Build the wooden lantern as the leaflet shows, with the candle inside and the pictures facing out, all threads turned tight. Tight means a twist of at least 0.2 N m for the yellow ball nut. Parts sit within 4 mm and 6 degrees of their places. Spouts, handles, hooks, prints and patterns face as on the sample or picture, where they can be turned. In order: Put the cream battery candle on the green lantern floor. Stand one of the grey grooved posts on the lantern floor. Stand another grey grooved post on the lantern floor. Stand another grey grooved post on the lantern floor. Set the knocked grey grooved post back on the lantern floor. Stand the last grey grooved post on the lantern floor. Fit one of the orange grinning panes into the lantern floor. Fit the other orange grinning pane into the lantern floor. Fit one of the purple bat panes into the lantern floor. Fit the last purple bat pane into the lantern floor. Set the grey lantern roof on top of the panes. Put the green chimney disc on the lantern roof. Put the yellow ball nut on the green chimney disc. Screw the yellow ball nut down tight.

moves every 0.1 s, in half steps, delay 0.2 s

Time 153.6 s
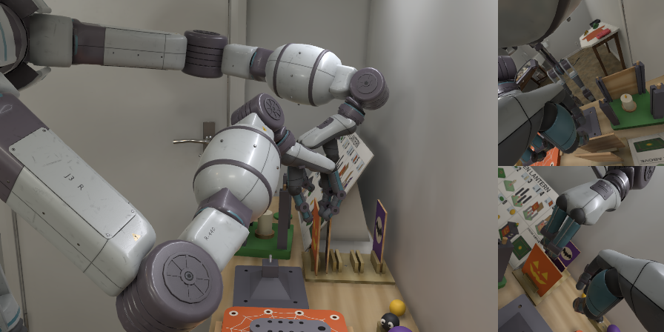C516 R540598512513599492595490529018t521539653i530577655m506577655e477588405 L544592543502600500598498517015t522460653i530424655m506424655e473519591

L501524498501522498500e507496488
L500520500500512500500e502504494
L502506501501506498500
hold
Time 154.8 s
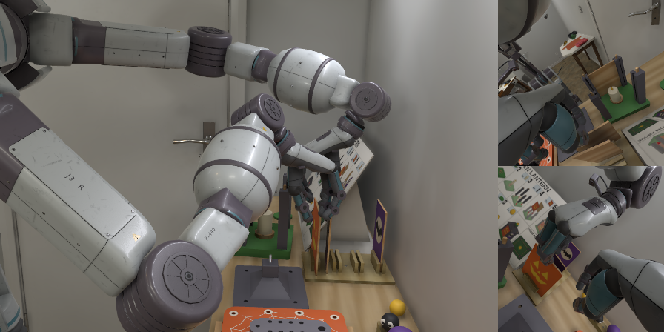C516 R541598512513599492595490529018t521539653i530577655m506577655e477588405 L545598543504600500600496496015t522460653i530424655m506424655e476517587

R500500500 L499520502
L499516502
L497512500
L496510499
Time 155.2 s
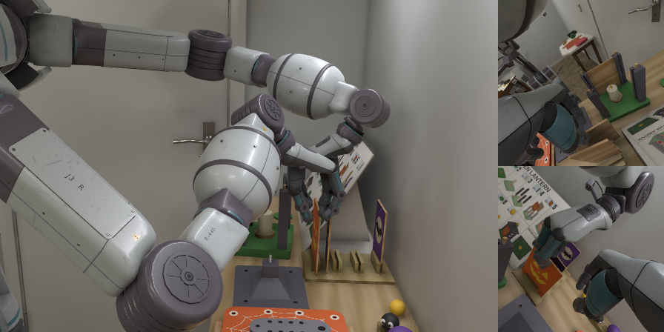C516 R540598512513599492595490529018t521539653i530577655m506577655e477588405 L544602543503600500600497496015t522460653i530424655m506424655e476520587

L494508501
L494508501
L494510501
L496512499
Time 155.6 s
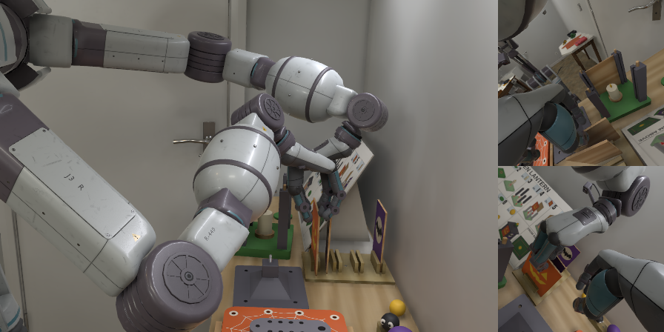C516 R540598512513599492595490529018t521539653i530577655m506577655e477588405 L543604543504600500600496496015t522460653i530424655m506424655e475521587

L497510500
hold
hold
hold
